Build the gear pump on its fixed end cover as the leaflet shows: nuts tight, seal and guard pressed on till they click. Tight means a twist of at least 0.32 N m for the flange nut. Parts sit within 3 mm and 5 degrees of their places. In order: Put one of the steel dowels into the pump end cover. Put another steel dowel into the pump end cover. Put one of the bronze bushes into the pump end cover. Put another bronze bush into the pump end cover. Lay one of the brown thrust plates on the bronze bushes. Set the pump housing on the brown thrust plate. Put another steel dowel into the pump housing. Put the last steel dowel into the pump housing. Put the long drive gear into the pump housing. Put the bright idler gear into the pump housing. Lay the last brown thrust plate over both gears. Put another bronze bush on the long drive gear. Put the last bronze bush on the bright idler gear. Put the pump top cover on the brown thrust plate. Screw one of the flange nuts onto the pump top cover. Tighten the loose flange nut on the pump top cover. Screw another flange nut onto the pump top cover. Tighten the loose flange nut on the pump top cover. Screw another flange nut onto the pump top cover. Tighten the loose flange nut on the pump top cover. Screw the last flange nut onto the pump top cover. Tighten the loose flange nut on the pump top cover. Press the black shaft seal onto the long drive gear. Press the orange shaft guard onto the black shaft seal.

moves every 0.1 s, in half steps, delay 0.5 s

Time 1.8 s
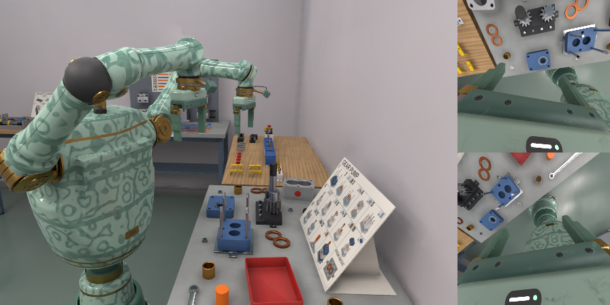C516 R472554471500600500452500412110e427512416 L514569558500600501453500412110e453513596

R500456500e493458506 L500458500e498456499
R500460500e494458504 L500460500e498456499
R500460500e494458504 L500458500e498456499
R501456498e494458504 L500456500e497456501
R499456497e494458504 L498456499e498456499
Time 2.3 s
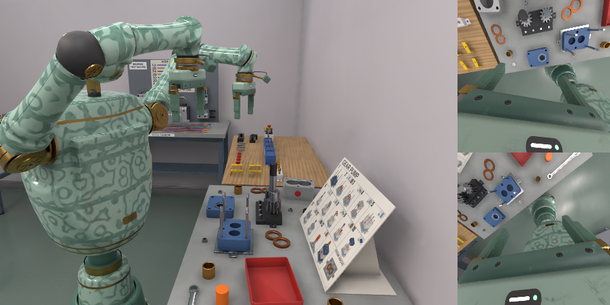C516 R472541471499600500453500412110e425499418 L514555558500600501453500412110e452500596

R498458499e494458504 L498458499e498456499
R500462500e496460505 L501460498e500458500
R500470500e499464502 L501468498e503464503
R500480500e501476498 L500482500e503474503
R501492498 L500494500
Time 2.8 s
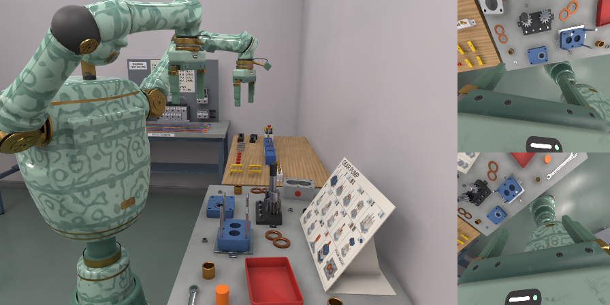C516 R472529471500600500453500412110e423487420 L515544558500600501453500412110e452487595

hold
hold
hold
hold
hold
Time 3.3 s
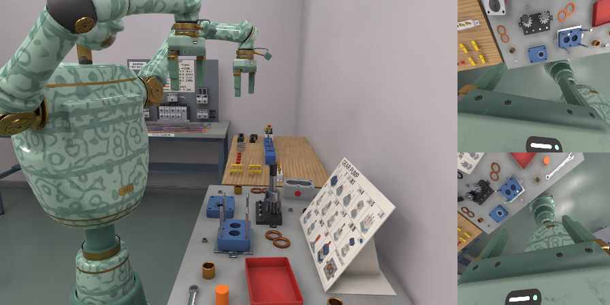C516 R472522471499600500453500412110e423480420 L515537558499600501453500412110e453479596

L498502506
L496508515497498501500
L494518528492496503500e497530533
L491530537491494505500e497550547
L487544540491494507500e498564551
L485558535487498510500e501578553
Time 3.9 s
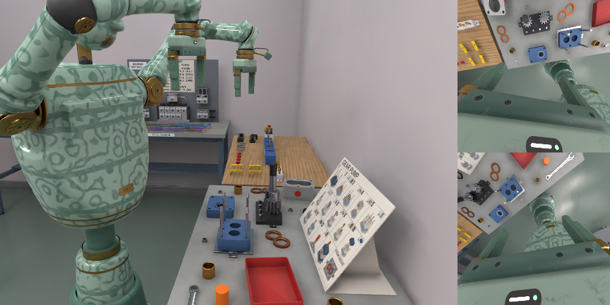C516 R472522470500600501453500412110e423480420 L515537558500600501453500412110e453479596

L487570520484502511500e508592551
L488580502484508513500e519602543
R500500500 L489588480486514513500e533614529
L493588456489520510500e547618512
L498580428491530507500e560612491
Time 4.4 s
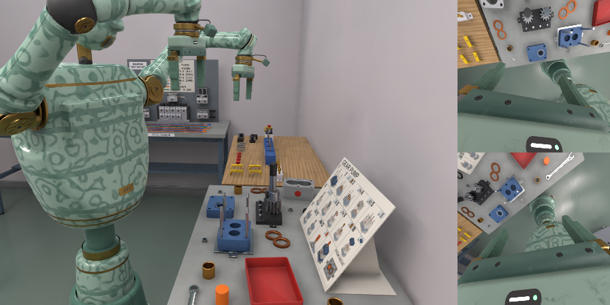C516 R472522471500600501453500412110e423480420 L513546567496600492457491410110e452494608

L501566407494536504500e573602468
L503550392498540499500e581588452
L505534387501542492500e582566435
L506516385506544485500e579542427
L503504390508542482500e573526422
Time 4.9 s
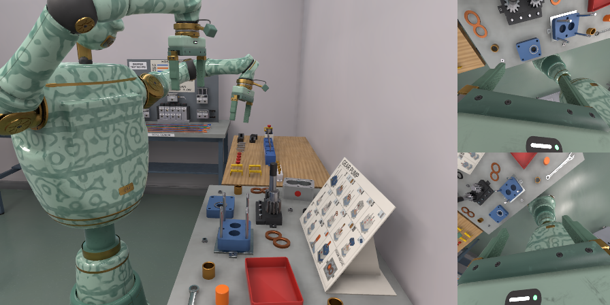C516 R472522471500600500453500412110e423480420 L510568562483596480448474419110e462525614

L504492399509538480500e564508421
L502486414509534480500e553496427
L501482431509528480500e542490438
L501484446507522483500e530488450
L499486462504516486500e519488467
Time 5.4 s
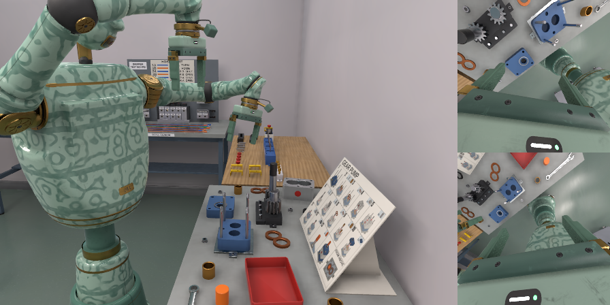C516 R473522471500600500452500412110e423480420 L512579533482598488419479445110e484541596

L500490480501508492500
L499496493
L498498499500500500500
L500500500
L500500500
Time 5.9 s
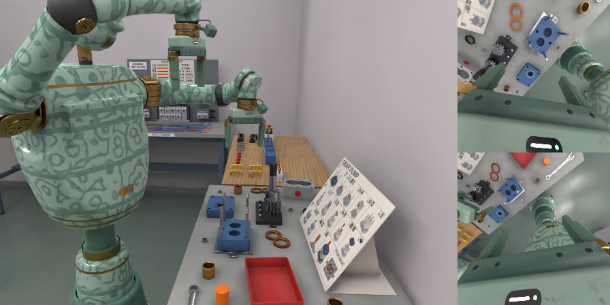C516 R473522470500600500452500412110e423480420 L513576513497600499405497469110e495538580

L499502502
L503512508498494499500
L508528517498486499460
L516548529498476499460
L522566540496468498460
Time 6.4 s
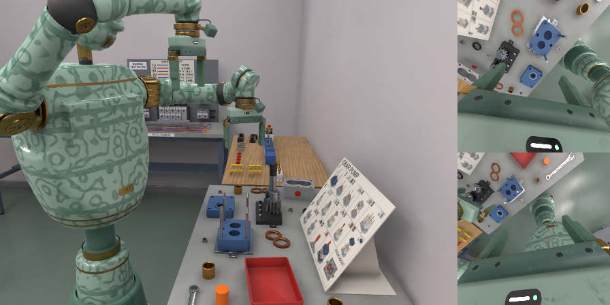C516 R473522471500600500453500412110e423480420 L513575511500600500404500471110e496538579

L525574543496464498460
L527574544497464497474
L527576544497464497500
L526576546495462496500
L526574546495462496500
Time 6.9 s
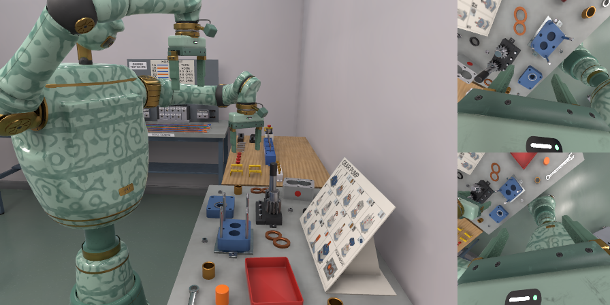C516 R472522470500600501453500412110e423480420 L515583516500600499409500458056e492543585

L526574546497464497500
L527576544498464495500
L525578543498464495500
L522580540498466495500
L520582535498470495500
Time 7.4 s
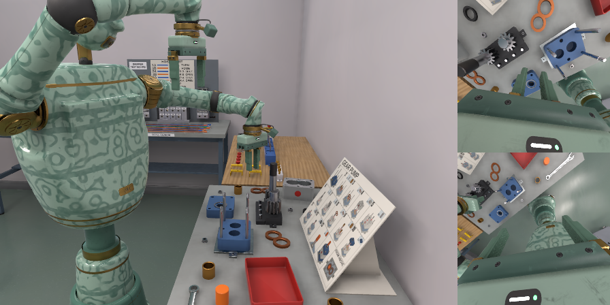C516 R473522470500600501453500412110e423480420 L523604528503600496430500429026e485549593

L515578526499478497500
L510570517499486497500
L505552509499492497500
L503534503
L500516500
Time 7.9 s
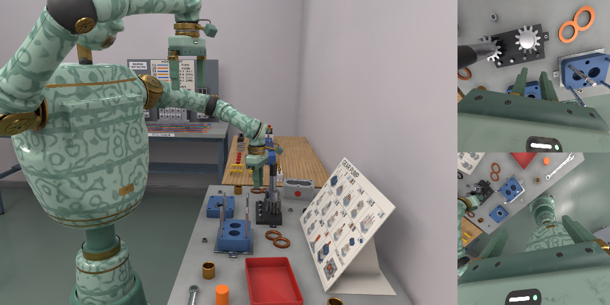C516 R472522471500600501453500412110e423480420 L530626540508600496457500410026e481554595

L498504499
hold
hold
hold
hold
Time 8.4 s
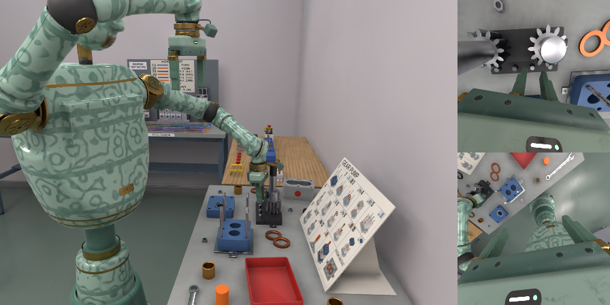C516 R473522471500600501453500412110e423480420 L532641543510599496466500406026e481560593

hold
L499506502
L498516504500498500500
L498526504
L498530504
L497530501
L499526502
L500520500
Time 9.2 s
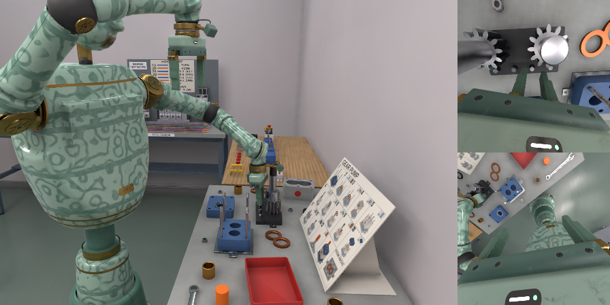C516 R472522471500600500453500412110e423480420 L532643544510599496466500406026e481560593

L498512499
L498506499
hold
L500498500
L500498500500500500474
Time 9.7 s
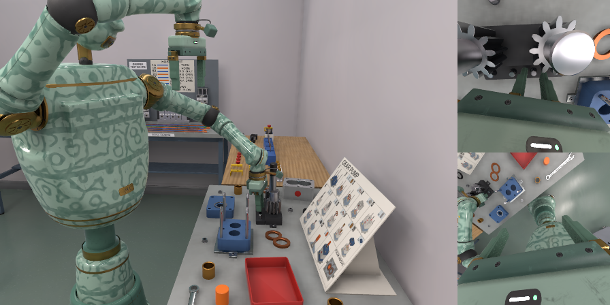C516 R473522471500600500453500412110e423480420 L532650544510599496467500406026e480564591

L500498500
hold
hold
hold
hold
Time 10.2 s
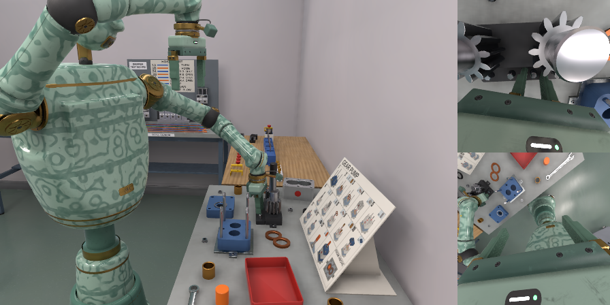C516 R473522471500600500453500412110e423480420 L532652544510599496467500406026e480564591

L500480500
L499458497500502500500
L491432490500506500500
L484414482500512500500
L471412466499522502500
L460420450499532502500
L453432438502540501500
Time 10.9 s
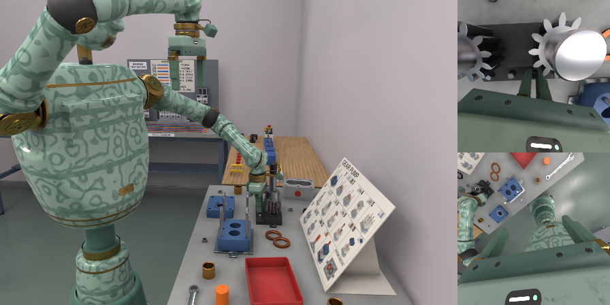C516 R473522471500600500453500412110e423480420 L532649544510599496466500406011e480562592

L445440431502544501500
L440446426499546502500
L438448426499548502500
L439448424501548503500
L441452425501548503500
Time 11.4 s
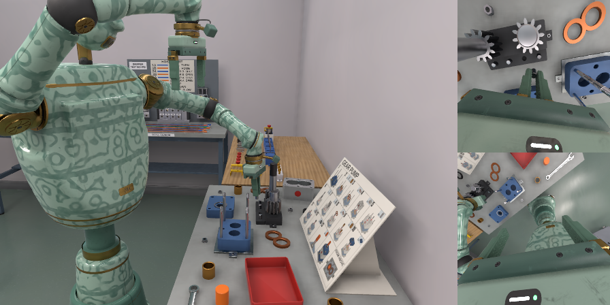C516 R472522471500600500453500412110e423480420 L525627535510599494448500415011e481554596

L439466424500548500500
L440484426500548500500
L448514439500542500500
L459546454499530502500
L475568472499518502500
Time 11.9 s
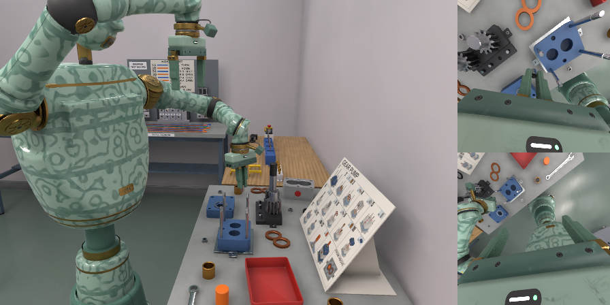C516 R472522471500600500453500412110e423480420 L509612516506599491416500445011e487555588

L488580486500510500500
L493582495
L498578499
L499562502
L499542502
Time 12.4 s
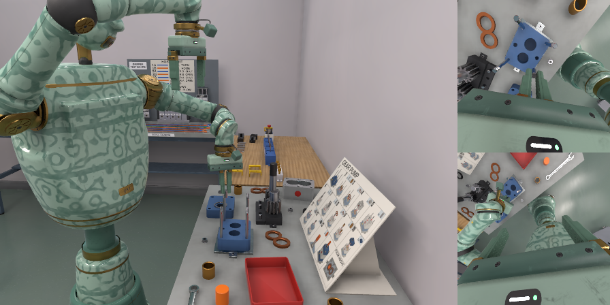C516 R472522470500600500453500412110e423480420 L496616499502600490402500479011e490564576

L499520502
hold
hold
L500500500
hold
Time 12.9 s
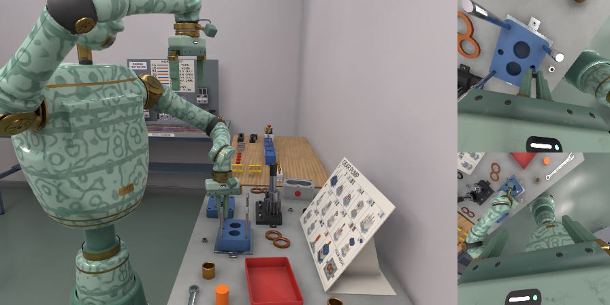C516 R473522470500600500453500412110e423480420 L495636498502600490402500482011e486573574

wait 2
L499504502
L500510504
L500516504
L498518504
L499520502
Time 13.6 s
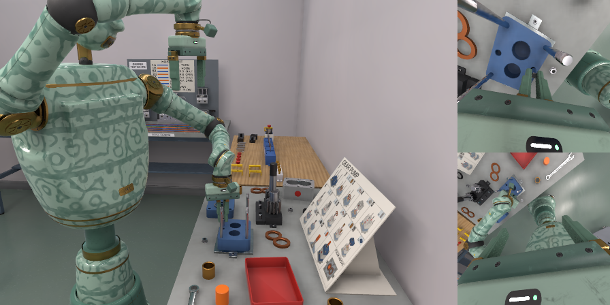C516 R473522470500600501453500412110e423480420 L495638498502599490402500482011e485573574

L500518500
L500514500
L500510500498500499500
L500506500
hold
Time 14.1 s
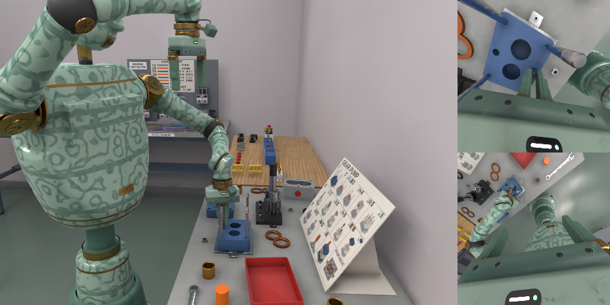C516 R472522471500600500453500412110e423480420 L495642499502599490402500481011e484575574

hold
hold
hold
L500502500500500500510
L500502500500500500509
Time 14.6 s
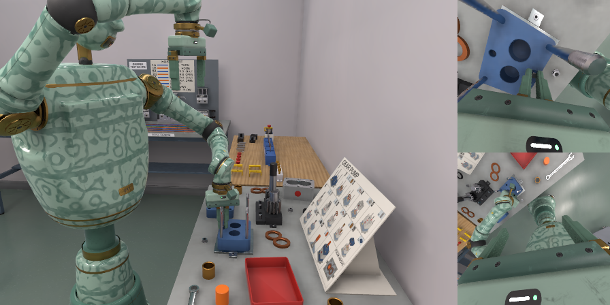C516 R472522471500600500453500412110e423480420 L495644499502599489402500482011e483576575

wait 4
L500488500
L500468500
L501442503500498500506
L503416503500496500500
L513402510500488500500
L525400522500474500500
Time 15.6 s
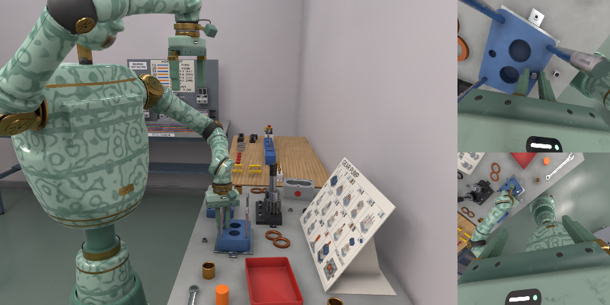C516 R473522470500600501452500412110e423480420 L495645499502599489402500482020e484576575

L541412537499458502500
L557428550497442501500
L569448562498430499500
L577468570499424497500
L578486573499420497500
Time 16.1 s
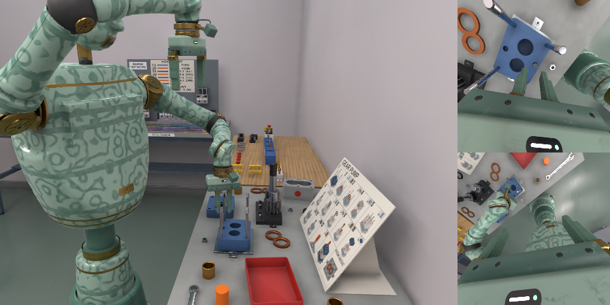C516 R472522470500600501453500412110e423480420 L497625501503599489403500475026e488564579

L578502573499420497500
L569524567499430497500
L556546557499442497500
L543566542502456496500
L526580526502472496500
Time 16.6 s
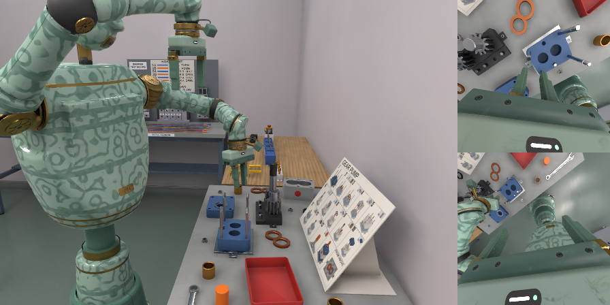C516 R472522471500600501453500412110e423480420 L515610517510599491436500423026e486553590

L510586511501486498500
L502586505
L497576501501500498500
L496556498
L496532498
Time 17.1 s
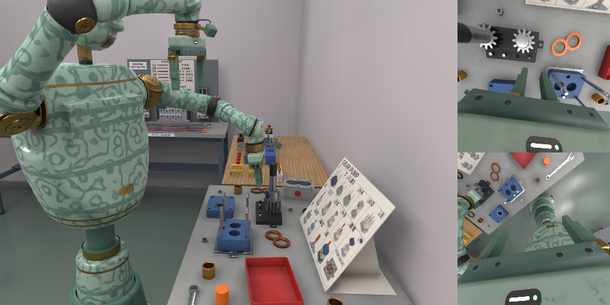C516 R472522471500600500453500412110e423480420 L531622532514599498487500401026e484555592

L496512498
hold
hold
hold
hold
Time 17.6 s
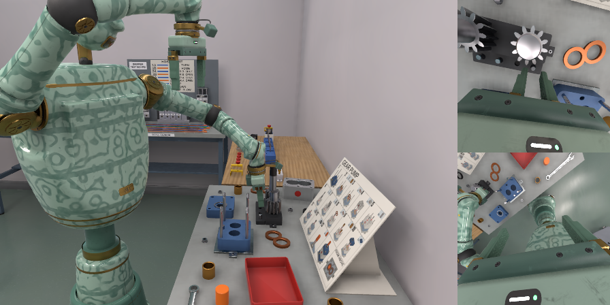C516 R473522471500600500453500412110e423480420 L532641533515599499492501400026e483563588

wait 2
L500508500
L500516500498500499500
L497526501
L497532501
L497530501
L498526499
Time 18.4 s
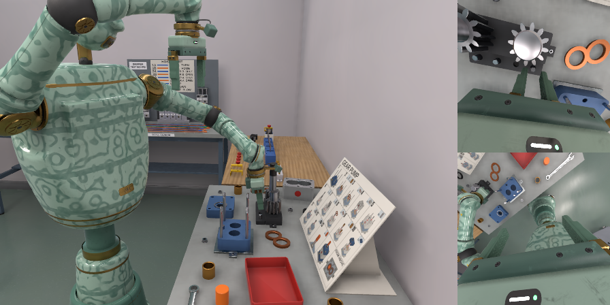C516 R472522471500600500453500412110e423480420 L531642533515599499491500400026e483563588

L498520499
L498512499
hold
L500500500
L500500500500500500475
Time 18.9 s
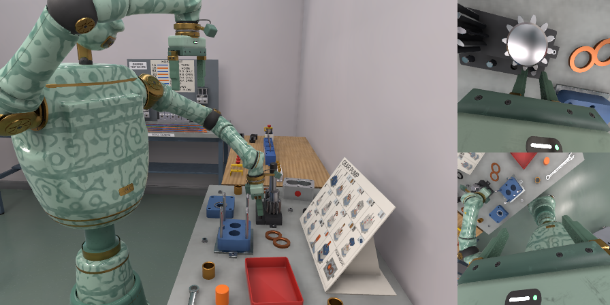C516 R473522471500600500453500412110e423480420 L531649533515599498491500400026e482567586

hold
hold
hold
hold
hold
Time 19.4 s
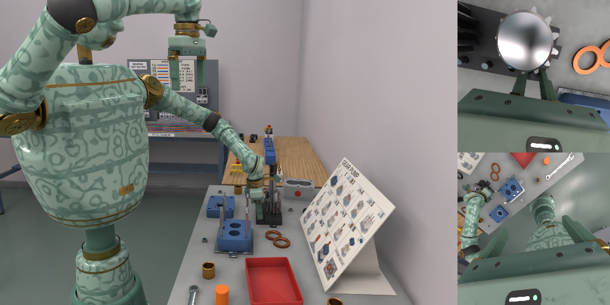C516 R472522471500600500453500412110e423480420 L531652533516599498492500400026e482568585

L500478500
L500456500
L498428499
L501408494500506500500
L507410475499524502500
L513426454499544502500
L516454433500562500500
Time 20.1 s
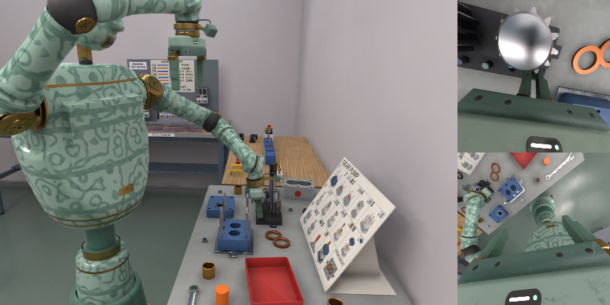C516 R473522470500600500453500412110e423480420 L531649533516599498491500400011e482566587

L514478421500574500500
L502490420500580500500
L486494426500582500500
L467496436500582500500
L449500446500582500500
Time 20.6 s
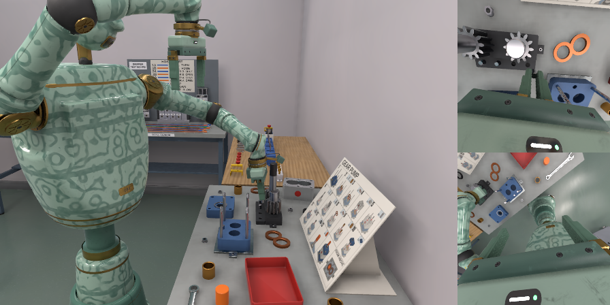C516 R472522471500600500453500412110e423480420 L533628526515599494468499405011e486560586

L437510453498578499500
L434524461500572500500
L447542471500554500500
L465554481500536500500
L482548492500520500500
